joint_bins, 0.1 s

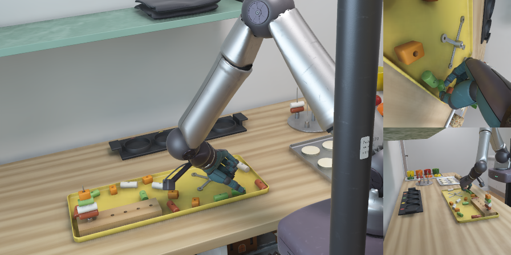R joints -30 41 14 106 -61 66 73, 422 131 844, -30 -66 -68, 95 -17 -26, 3, tips 15 34 124, 16 60 125, 7 43 69, -10 41 61, -22 40 55. Torso joints 636. Base. Camera -553 526 1498, 87 -26 -41, -32 -94 -9

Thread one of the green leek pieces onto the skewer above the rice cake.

131 124 128 125 133 133 122 0 128 128 128 128 128 128 128 128 128 128 128 128 128 128 128 128 128 128 128
